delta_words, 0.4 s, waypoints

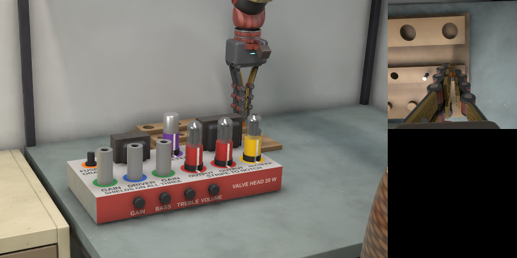R 135 444 1483, 0 100 0, 89 0 46, 5. Base. Camera 505, 1 32 95, 100 -3 0

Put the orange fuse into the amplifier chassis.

R left 24 up 43 near 27 tipaway 0 close 4 B500500500
